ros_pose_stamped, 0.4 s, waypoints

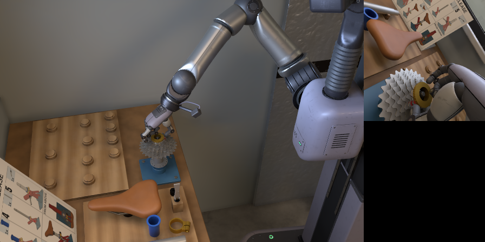R 535 -80 147, -1 -1 -100, 94 34 -1, 30, tips 13 10 91, 13 68 91, 5 37 62, -8 34 55. Base. Camera 563 873 1044, -8 -75 -65, -99 11 -1
pose: {position: {x: 0.5349, y: -0.0797, z: 0.1470}, orientation: {x: -0.574, y: -0.819, z: 0.008, w: 0.001}}
gripper: {position: 0.0298}
thumb: {thumb_x: 0.0126, thumb_y: 0.0101, thumb_z: 0.0910}
index: {index_x: 0.0129, index_y: 0.0682, index_z: 0.0911}
middle: {middle_x: 0.0053, middle_y: 0.0368, middle_z: 0.0621}
ring: {ring_x: -0.0083, ring_y: 0.0339, ring_z: 0.0553}
base: {forward: 0.0000, left: 0.0000, turn_left: 0.000}

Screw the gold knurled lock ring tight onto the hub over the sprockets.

pose: {position: {x: 0.5366, y: -0.0828, z: 0.1474}, orientation: {x: -0.184, y: -0.983, z: 0.006, w: -0.002}}
gripper: {position: 0.0301}
thumb: {thumb_x: 0.0121, thumb_y: 0.0101, thumb_z: 0.0909}
index: {index_x: 0.0128, index_y: 0.0685, index_z: 0.0915}
middle: {middle_x: 0.0053, middle_y: 0.0369, middle_z: 0.0621}
ring: {ring_x: -0.0083, ring_y: 0.0339, ring_z: 0.0554}
base: {forward: 0.0002, left: 0.0000, turn_left: 0.000}
